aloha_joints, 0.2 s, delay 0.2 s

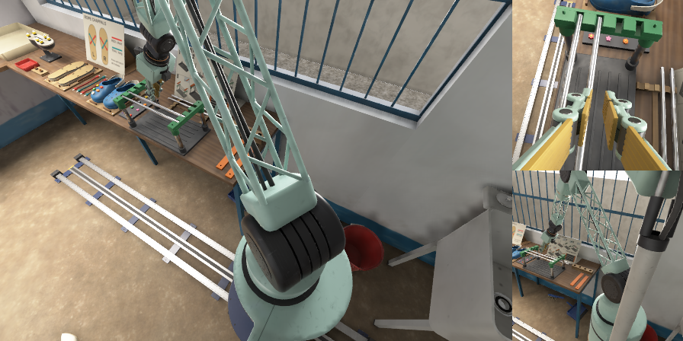R joints 29 43 106 -103 -15 -101, 869 -371 232, 52 -1 -85, -1 -100 0, 18. Torso joints 244. Base. Camera 16 148 843, 29 -50 -81, -86 -50 0
[0.508, 0.749, 1.842, -1.800, -0.257, -1.770, 0.10, 0.244, 0.000, 0.000, 0.000]

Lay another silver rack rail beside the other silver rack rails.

[0.584, 0.829, 1.724, -1.961, -0.308, -1.671, 0.10, 0.244, 0.000, 0.000, 0.000]
